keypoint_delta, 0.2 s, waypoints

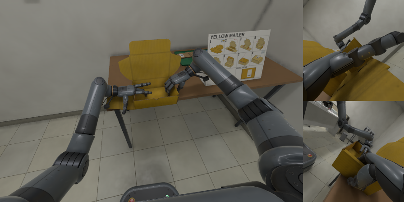R 128 487 501, -22 97 -7, -94 -23 -26, 24, tips 20 33 123, 26 74 124, 6 73 124, -15 71 121. L -73 514 471, 56 81 18, -82 57 -7, 96, tips 123 0 32, 33 -138 101, 6 -89 130, -22 -150 90. Base. Head -7 49. Camera 1258, 0 75 66, 100 0 0

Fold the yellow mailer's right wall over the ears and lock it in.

R482498498537499511527511508t499499500i500503500m500502500r500504500 L502516502504494495484515495t500500500i500500500m500514499r499499498 B500500500
